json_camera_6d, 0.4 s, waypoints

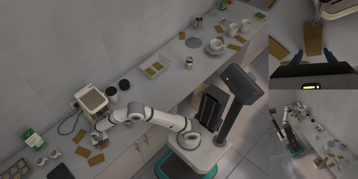R -232 402 1630, 11 60 79, 88 -43 20, 74. Base. Camera 1534, -11 -59 -80
{"arm": {"position": [-0.232, 0.402, 1.630], "rotation": [-0.460, -0.678, 0.573, 0.882, -0.427, 0.202], "gripper": 0.074}, "base": [0.000, 0.000, 0.000]}

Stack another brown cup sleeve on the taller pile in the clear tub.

{"arm": {"position": [-0.231, 0.408, 1.638], "rotation": [-0.460, -0.678, 0.574, 0.881, -0.427, 0.201], "gripper": 0.028}, "base": [0.000, 0.000, 0.000]}
